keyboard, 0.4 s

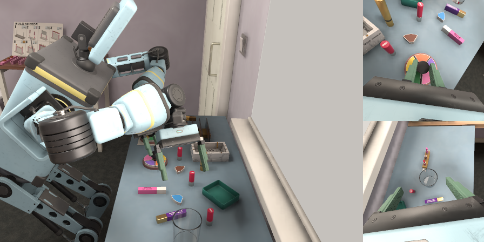R 30 469 644, 25 76 -59, -92 0 -39, 110. L -80 618 973, 37 75 -55, -83 0 -56, 30. Base. Camera 1450, 2 44 90, 100 -4 0

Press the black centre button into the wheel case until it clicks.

L> d1 f8 s1 x30
